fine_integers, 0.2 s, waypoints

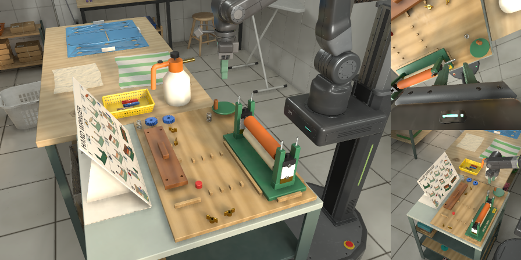R 470 -66 250, -1 0 -100, -30 -95 0, 34. Base. Camera 873 911 741, -24 -79 -57, -95 30 -2
47032,-6586,25004,-31007,4811,108,3380,0,0,0

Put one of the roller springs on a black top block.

48120,-8926,20353,-30613,7107,11,3380,-1,14,-1
